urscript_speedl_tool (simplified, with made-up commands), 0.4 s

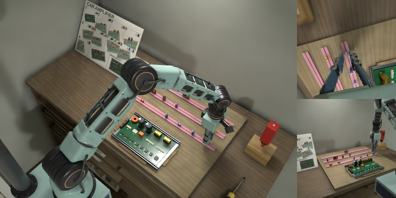R 259 1101 693, 0 100 0, -64 0 -77, 22. Base. Camera 1170, 0 77 64, 100 0 0

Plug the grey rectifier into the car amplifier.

speedl(in_tool([0.001, 0.000, 0.042, 0.00, 0.00, 0.00]), a=5)
rq_move(215)
set_base([0.000, 0.000, 0.000])
